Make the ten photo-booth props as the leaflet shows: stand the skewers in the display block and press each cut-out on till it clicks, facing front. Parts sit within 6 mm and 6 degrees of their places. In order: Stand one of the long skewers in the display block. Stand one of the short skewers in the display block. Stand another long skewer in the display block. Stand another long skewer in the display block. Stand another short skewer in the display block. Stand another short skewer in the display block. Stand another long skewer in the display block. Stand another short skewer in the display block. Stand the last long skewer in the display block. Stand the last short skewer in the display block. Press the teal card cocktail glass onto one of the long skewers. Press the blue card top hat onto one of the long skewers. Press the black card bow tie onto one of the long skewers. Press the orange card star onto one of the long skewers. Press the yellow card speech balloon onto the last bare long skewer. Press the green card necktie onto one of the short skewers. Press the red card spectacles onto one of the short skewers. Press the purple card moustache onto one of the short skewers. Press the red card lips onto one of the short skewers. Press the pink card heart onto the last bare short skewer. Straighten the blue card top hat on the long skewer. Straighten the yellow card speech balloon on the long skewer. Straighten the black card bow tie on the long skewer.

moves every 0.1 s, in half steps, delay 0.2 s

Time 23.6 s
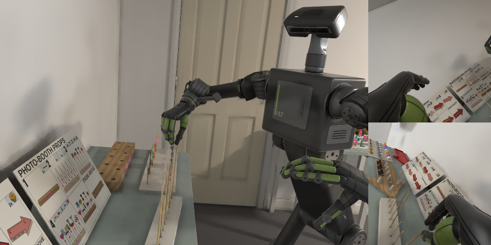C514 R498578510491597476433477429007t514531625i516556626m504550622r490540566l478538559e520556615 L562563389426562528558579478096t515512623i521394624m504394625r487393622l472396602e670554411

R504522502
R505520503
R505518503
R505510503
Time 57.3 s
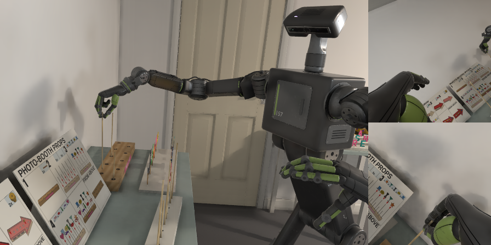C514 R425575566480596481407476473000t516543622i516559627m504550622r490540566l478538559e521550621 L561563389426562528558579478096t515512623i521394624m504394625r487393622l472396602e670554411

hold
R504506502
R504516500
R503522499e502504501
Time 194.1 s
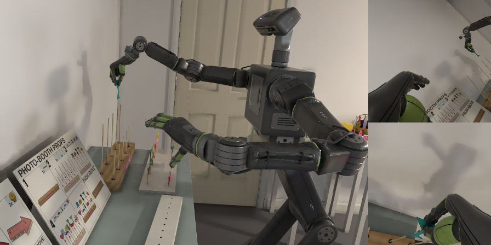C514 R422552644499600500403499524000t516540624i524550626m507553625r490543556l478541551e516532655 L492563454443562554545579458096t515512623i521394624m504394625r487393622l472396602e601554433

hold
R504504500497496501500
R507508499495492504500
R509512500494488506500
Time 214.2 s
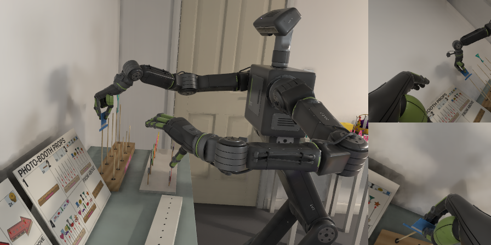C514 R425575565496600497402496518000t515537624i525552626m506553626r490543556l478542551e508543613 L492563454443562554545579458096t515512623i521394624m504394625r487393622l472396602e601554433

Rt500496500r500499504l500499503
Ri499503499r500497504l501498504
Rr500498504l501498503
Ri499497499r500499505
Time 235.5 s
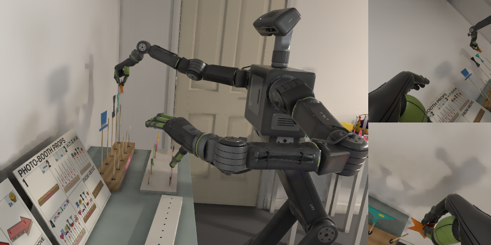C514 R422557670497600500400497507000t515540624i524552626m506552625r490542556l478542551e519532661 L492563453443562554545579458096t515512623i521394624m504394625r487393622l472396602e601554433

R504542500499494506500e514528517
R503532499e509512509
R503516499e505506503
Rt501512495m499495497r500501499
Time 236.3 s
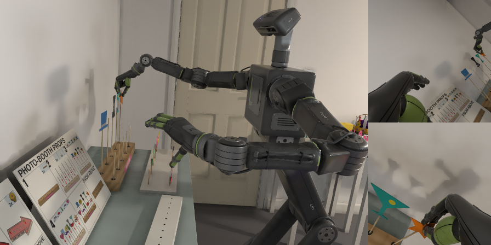C514 R423570669491600500400491501000t515540624i524552626m506552625r490543556l478542551e525542668 L492563454443562554545579458096t515512623i521394624m504394625r487393622l472396602e601554433

R504514500
R504514502
R502516501
R502514501
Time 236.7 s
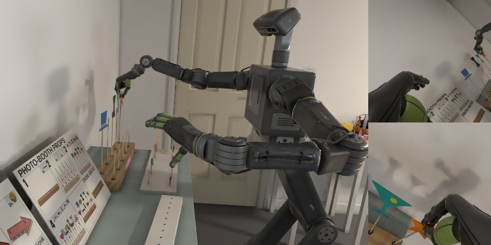C514 R423571669491600500400491501000t515540624i524552626m506552625r490543556l478542551e525543669 L492563454443562554545579458096t515512623i521394624m504394625r487393622l472396602e601554433

hold
R504506502m500496499
hold
R502500501
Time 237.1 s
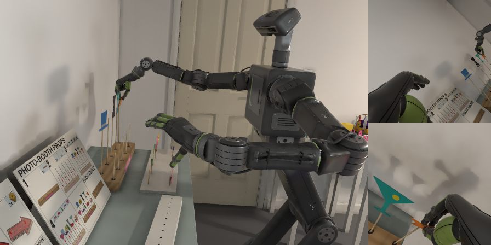C514 R423574669490600500400490501000t515539624i524551626m506552625r490543556l478542551e526544669 L492563454443562554545579458096t515512623i521394624m504394625r487393622l472396602e601554433

hold
hold
hold
R503496499
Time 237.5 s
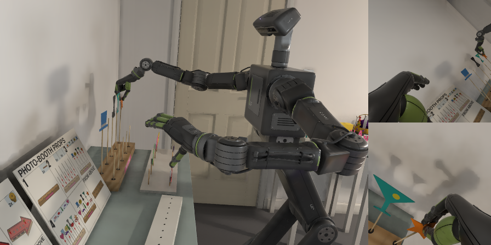C514 R423575669491600500400491501000t515540624i524551626m506553626r490543556l478542551e526545669 L492563454443562554545579458096t515512623i521394624m504394625r487393622l472396602e601554433

hold
hold
Rt501512496m500494497
hold
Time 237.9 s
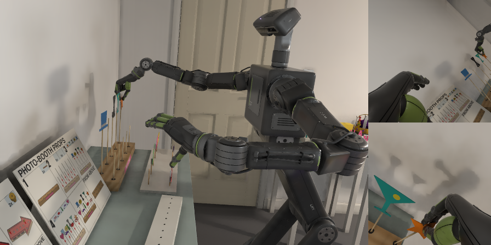C514 R423575669491600500400491501000t515540624i524551626m506553626r490543556l478542551e526545669 L492563454443562554545579458096t515512623i521394624m504394625r487393622l472396602e601554433

R504500502
R504504502
R503508504
R501510503
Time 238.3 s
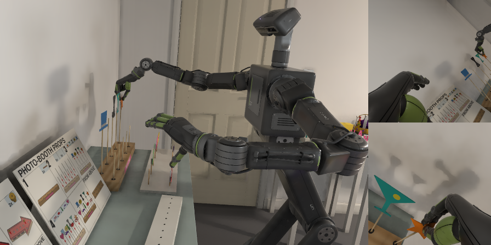C514 R423575669491600500400491501000t515540624i524551626m506552626r490543556l478542551e526545669 L492563454443562554545579458096t515512623i521394624m504394625r487393622l472396602e601554433

R501510503
R501510503
R503510504
R503506504
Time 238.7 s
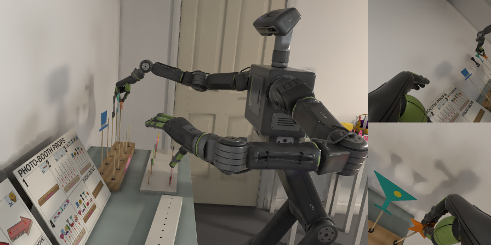C514 R423577669491600500400491501000t515540624i524551626m506552626r490543556l478542551e526546669 L492563454443562554545579458096t515512623i521394624m504394625r487393622l472396602e601554433

hold
R502498501
hold
hold
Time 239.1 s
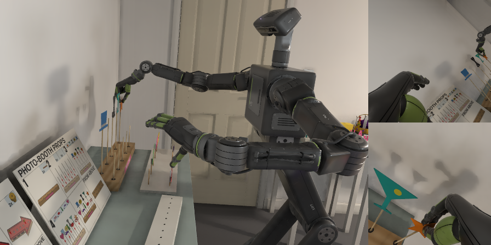C514 R423578670490600500400490501000t515540624i524551626m506552625r490543556l478542551e526546668 L492563454443562554545579458096t515512623i521394624m504394625r487393622l472396602e601554433

hold
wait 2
R502496505496500495500
R501494507493498492500
R499494502494498494500
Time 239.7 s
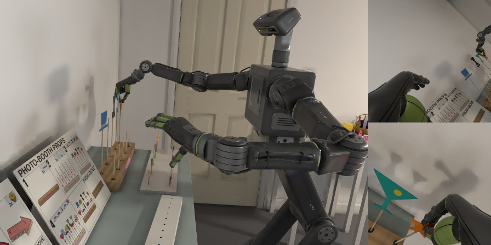C514 R423578670491600500400491501000t515540624i524551626m506552625r490543556l478542551e526546668 L492563454443562554545579458096t515512623i521394624m504394625r487393622l472396602e601554433

hold
R504500500
R504502502
hold
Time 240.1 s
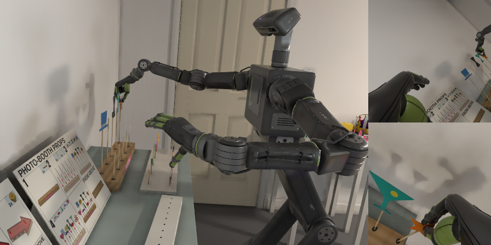C514 R422578670495600496400495501000t515540624i524551626m506552625r490543556l478542551e523544666 L492563454443562554545579458096t515512623i521394624m504394625r487393622l472396602e601554433

R502500501
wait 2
Rt501509497i499495498m500496498
Rt500503499i500498499m500499499
Rt500499500i500501500m500501500
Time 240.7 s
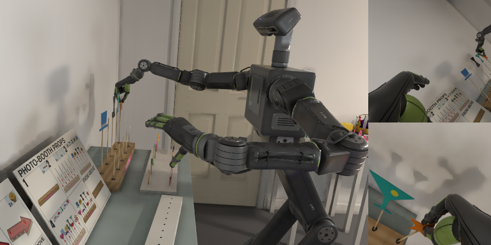C514 R422578670495600496400495501000t515540624i524551626m507552625r490543556l478542551e523544666 L492563454443562554545579458096t515512623i521394624m504394625r487393622l472396602e601554433

Rt500497500i500503500m500503500
Rt500495500i500505500m500505500
Rt500490500i499513500m500511500r500498504l500499504
Rt500494500i499509500m500508500r500499503l500499503
Rr500498507l501498506
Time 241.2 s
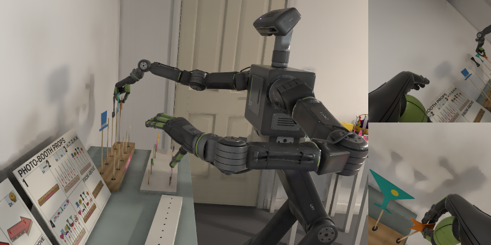C514 R422578670495600496400495501005t515536624i524555626m507556625r490543556l478542551e523544666 L492563454443562554545579458096t515512623i521394624m504394625r487393622l472396602e601554433

R504494500i500501500r500499504l500500503
R504480502l500500503
R502462501r500500502l500500502
R502444501r500500502
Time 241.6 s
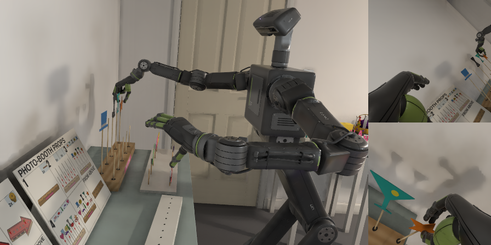C514 R423578670495600496400495501018t515531624i523563626m507563625r490541562l478540556e523544666 L492563454443562554545579458096t515512623i521394624m504394625r487393622l472396602e601554433

R504436500r500500502
R516446500r500500502l500500501
R532466499r500500502
R548496503
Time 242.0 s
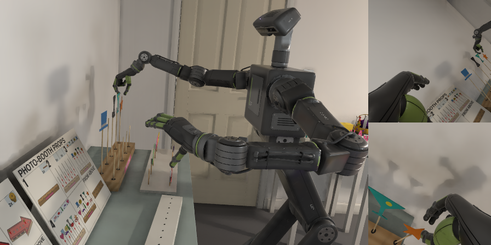C514 R423566670495600496400495501018t515531624i523563626m507563625r490540564l478540558e522539665 L492563454443562554545579458096t515512623i521394624m504394625r487393622l472396602e601554433

R563524502500500500500l501499501
R574546501502500501500
R581558501e581528564
R581564501500498500500e585520557
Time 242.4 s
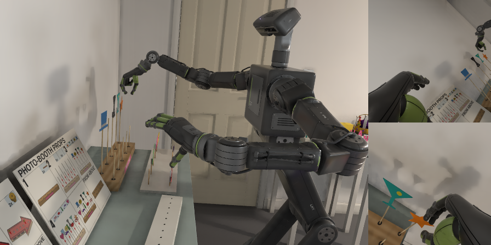C514 R434567670494600497400494501018t515531624i523563626m507563625r490540566l479539559e531543675 L492563454443562554545579458096t515512623i521394624m504394625r487393622l472396602e601554433

R580566500
R578568499501498498500
R577570500
R575572500500500500500
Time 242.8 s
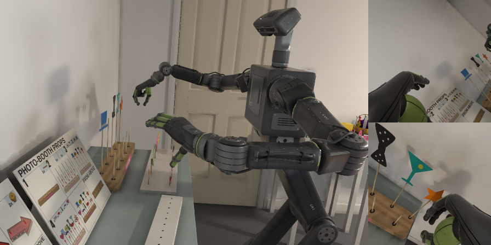C514 R449580670494600498400494500018t515531624i523563626m507563625r490540566l479539560e550548688 L492563454443562554545579458096t515512623i521394624m504394625r487393622l472396602e601554433

R571572499500500500500
R564568500500498500500
R555560500500498500500
R538546500
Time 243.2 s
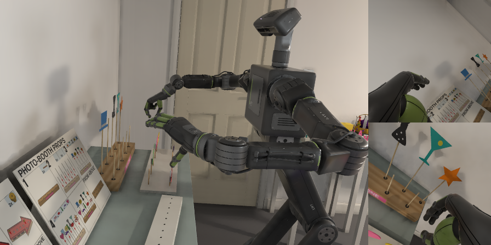C514 R467598670494600499400494500018t515531624i523563626m507563625r490540566l479539560e565546694 L492563454443562554545579458096t515512623i521394624m504394625r487393622l472396602e601554433

R524532502
R511514501
R504504500
hold
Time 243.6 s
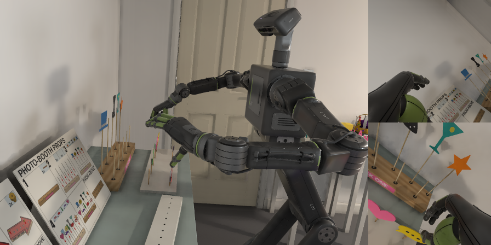C514 R474607670494600499400494499018t515531624i523563626m507563625r490540566l479539560e572543696 L492563454443562554545579458096t515512623i521394624m504394625r487393622l472396602e601554433

hold
R502498501502500501500
hold
R504508502
R504526502
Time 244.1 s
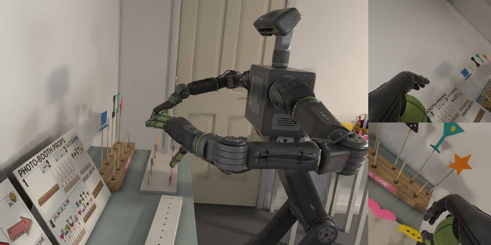C514 R474608670493600500400493499018t515531624i523563626m507563625r490540566l479539560e572543696 L492563454443562554545579458096t515512623i521394624m504394625r487393622l472396602e601554433

R504544500
R504554502
R502550501502500501500
R504540502
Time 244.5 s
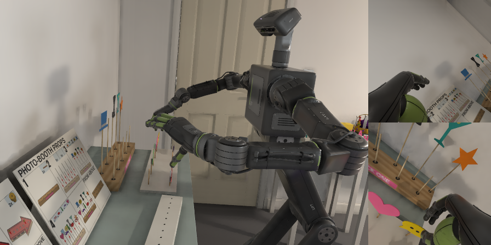C514 R474615670493600500400493499018t515531624i523563626m507563625r490540566l479539560e571545696 L492563454443562554545579458096t515512623i521394624m504394625r487393622l472396602e601554433

R503524499
R502510501
R502500501
hold
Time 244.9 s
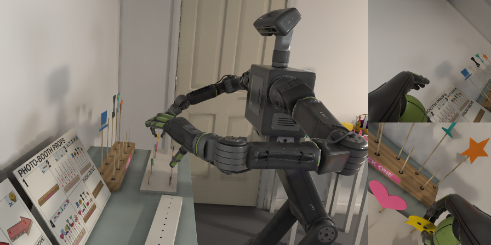C514 R474623670493600501400493499018t515531624i523563626m507563625r490540566l479539560e570549695 L492563454443562554545579458096t515512623i521394624m504394625r487393622l472396602e601554433

hold
Rt500504501i500494500m500495500
hold
Rt500504500i500494500m500495500
Rt500506500i500494500m500495500
Rt500506500i500494500m500495500
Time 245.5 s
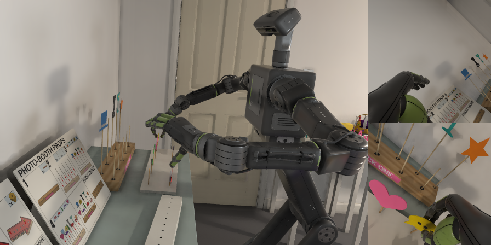C514 R475623670493600501400493499014t515532625i524561626m507561625r490540566l479539560e570549695 L492563454443562554545579458096t515512623i521394624m504394625r487393622l472396602e601554433

Rt500505500i500494500m500495500
Rt500506500m500497500
Rt500504498i499496498m499498498
Rt501509496i499495497m499496497r500500497l500500498
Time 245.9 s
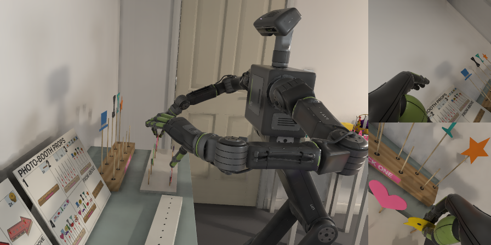C514 R474623670493600501400493499000t515539625i524553626m507555626r490540566l479539560e570549695 L492563454443562554545579458096t515512623i521394624m504394625r487393622l472396602e601554433

Rt502513494i498493496m499494496
Rt502512495i498494497r500500497l501500497
Rt502511496i498494498r500500497l501501497
Rr500500497
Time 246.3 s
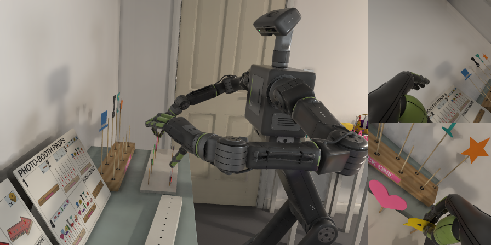C514 R474623670493600501400493499000t515541624i524552625m506554625r490540564l479539558e570549695 L492563454443562554545579458096t515512623i521394624m504394625r487393622l472396602e601554433

Rr500500497l500500498
Rr500500497l500500498
R502486501
R502468501r500501497l500501498
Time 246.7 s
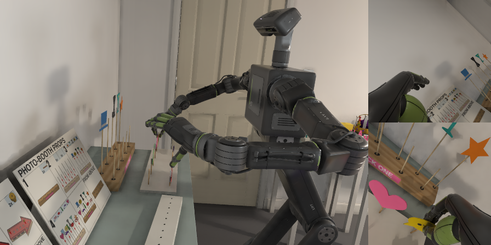C514 R475623670493600501400493499000t515541624i524552626m506554625r490540561l479540555e570549695 L492563454443562554545579458096t515512623i521394624m504394625r487393622l472396602e601554433

R502446501
R502426501
R500406500r499501499l500501499
R499396497
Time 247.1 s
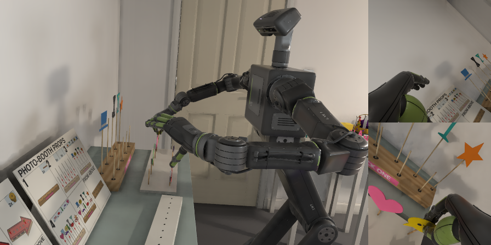C514 R475616670493600501400493499000t515541624i524552626m506554625r491541558l479540553e571546695 L492563454443562554545579458096t515512623i521394624m504394625r487393622l472396602e601554433

R498392495498500499500
R497392494t501511496r500501499l500501499
R492392489
R489396483499502502500
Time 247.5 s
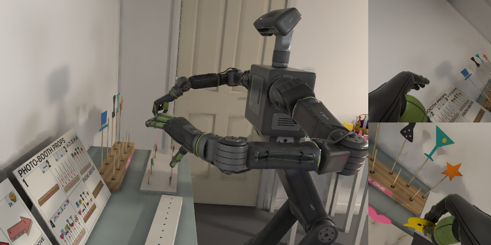C514 R474598670493600501400493499000t515541624i524552626m506554625r490542557l478541552e573540697 L492563454443562554545579458096t515512623i521394624m504394625r487393622l472396602e601554433

R482402470e462512491
R474408456e439520483
R462418443e413520472
R456434431
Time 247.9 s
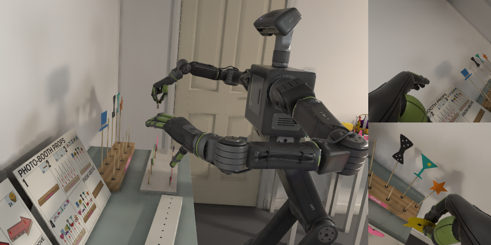C514 R472572666492600500400492500000t515541624i524552626m506554625r490542556l478542551e569540696 L492563454443562554545579458096t515512623i521394624m504394625r487393622l472396602e601554433

R450448423
R447462417
R444474413499502502500
R445480412
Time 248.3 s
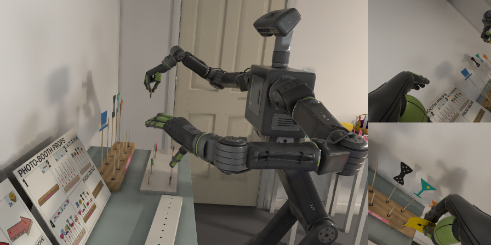C514 R462557651493600500400493500000t514541624i524552626m506554625r490542556l478542551e549544688 L492563454443562554545579458096t515512623i521394624m504394625r487393622l472396602e601554433

R445484412
R445488412
R445494412
R444496413
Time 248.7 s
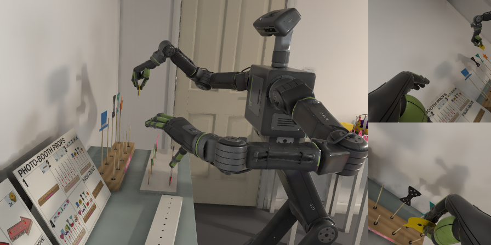C514 R449553631493600500400493501000t514541624i524552626m506554625r490542556l478542551e530544673 L492563454443562554545579458096t515512623i521394624m504394625r487393622l472396602e601554433

R444498413499502502500
R444502413
R447506417e462480418
R452510424
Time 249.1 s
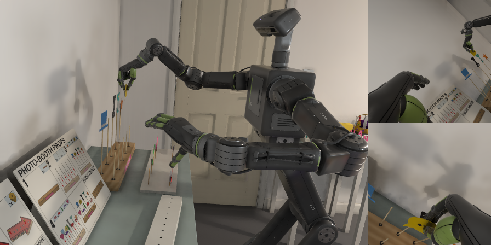C514 R438552614493600500400493501000t514541624i524552626m506554625r490542556l478542551e517542656 L492563454443562554545579458096t515512623i521394624m504394625r487393622l472396602e601554433

R463512442
R479520464
R490516485
R496508498
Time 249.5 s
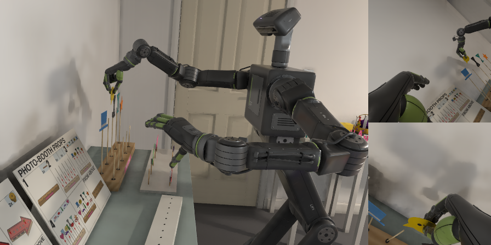C514 R426554594493600500400493502000t514541624i524552626m506554625r490542556l478542551e510538639 L492563453443562554545579458096t515512623i521394624m504394625r487393622l472396602e601554433

R501500503
R504498502499500502500
hold
Ri498493497m500495498r500501500
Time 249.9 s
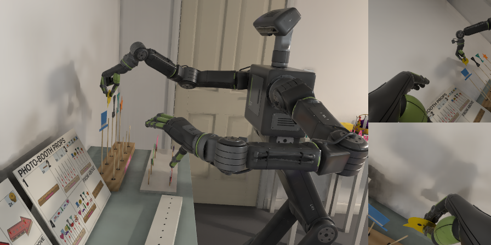C514 R424557592492600499400492502000t514541624i524552626m506554625r490542556l478542551e509539636 L492563454443562554545579458096t515512623i521394624m504394625r487393622l472396602e601554433

R503508504499502502500
R505524503497504501500
R507538499497504501500
R507544499496504503500
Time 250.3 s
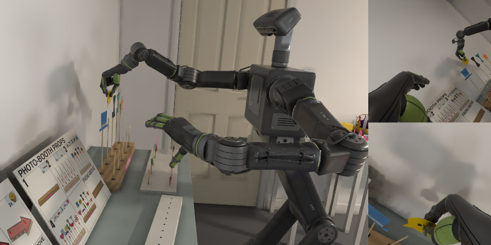C514 R424557592491600499400491502000t514541624i523552625m507554625r490543556l478542551e509540637 L492563453443562554545579458096t515512623i521394624m504394625r487393622l472396602e601554433

R507544499
R506534501
R504522502498500499500
hold
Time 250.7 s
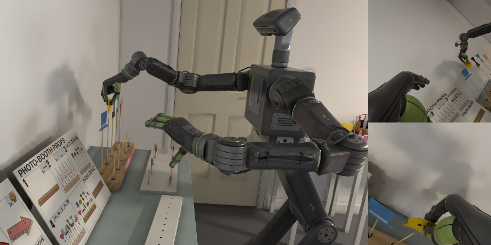C514 R425567591490599497401490505000t514541624i523552625m507554625r490543556l478542551e511546639 L492563454443562554545579458096t515512623i521394624m504394625r487393622l472396602e601554433

hold
hold
hold
hold
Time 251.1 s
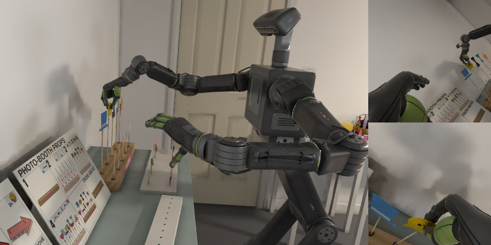C514 R425570591491600497401491505000t514541624i523552625m507554625r490543556l478542551e511548639 L492563454443562554545579458096t515512623i521394624m504394625r487393622l472396602e601554433

R503498504
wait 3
R503504504
R502512505
R503514504
R501514503
